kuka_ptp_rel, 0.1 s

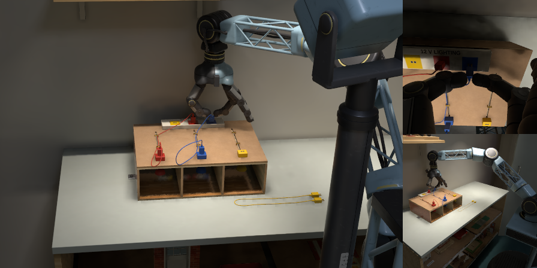R joints 14 55 62 64 134 -84 -46, 857 201 150, 0 0 -100, -8 -100 0, 7, tips 0 -16 158, 30 110 168, 0 14 160, -30 110 168. Torso joints 380. Base. Camera -853 616 985, 87 -19 -45, -21 -98 2

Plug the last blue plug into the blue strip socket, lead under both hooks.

GRIP(0.0)
